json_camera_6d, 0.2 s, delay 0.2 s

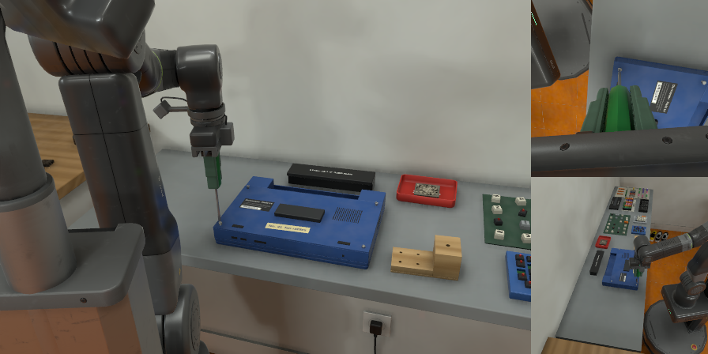R -100 3 992, 6 88 47, 10 -47 88, 24. Base. Camera 1438, -5 -88 -47
{"arm": {"position": [-0.100, 0.003, 0.992], "rotation": [-0.994, 0.005, 0.112, 0.096, -0.473, 0.876], "gripper": 0.024}, "base": [0.000, 0.000, 0.000]}

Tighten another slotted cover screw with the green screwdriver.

{"arm": {"position": [-0.100, 0.006, 0.994], "rotation": [-0.742, 0.354, -0.569, -0.668, -0.316, 0.674], "gripper": 0.000}, "base": [0.000, 0.000, 0.000]}
